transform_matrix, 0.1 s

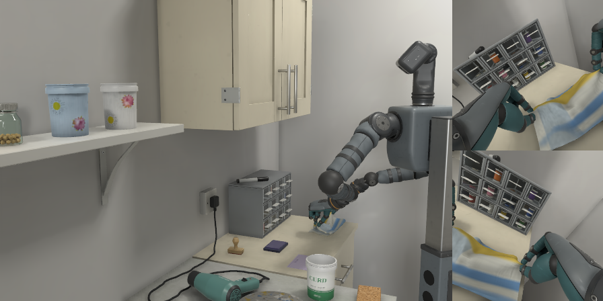R 451 121 50, 8 37 -93, 71 63 31, 0, tips 15 34 124, 19 47 124, 6 45 62, -10 43 56, -22 42 51. L 318 265 49, 33 1 -94, -77 -58 -28, 0, tips 16 -35 124, 17 -50 125, 6 -45 63, -10 -43 56, -22 -42 51. Camera -1285 1165 621, 94 -30 -15, -31 -95 -1
right matrix: -0.703 0.706 0.085 0.451 0.681 0.635 0.365 0.121 0.204 0.315 -0.927 0.050; gripper: 0.000; thumb: 0.015 0.034 0.124; index: 0.019 0.047 0.124; middle: 0.006 0.045 0.062; ring: -0.010 0.043 0.056; little: -0.022 0.042 0.051
left matrix: 0.546 -0.768 0.334 0.318 -0.818 -0.575 0.015 0.265 0.181 -0.281 -0.943 0.049; gripper: 0.000; thumb: 0.016 -0.035 0.124; index: 0.017 -0.050 0.125; middle: 0.006 -0.045 0.063; ring: -0.010 -0.043 0.056; little: -0.022 -0.042 0.051

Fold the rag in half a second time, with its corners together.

right matrix: -0.706 0.702 0.098 0.453 0.679 0.630 0.377 0.123 0.202 0.333 -0.921 0.048; thumb: 0.016 0.043 0.121; index: 0.019 0.038 0.121
left matrix: 0.540 -0.758 0.365 0.321 -0.822 -0.568 0.039 0.268 0.178 -0.321 -0.930 0.047; thumb: 0.016 -0.045 0.121; index: 0.019 -0.040 0.122; ring: -0.010 -0.042 0.056; little: -0.021 -0.041 0.051
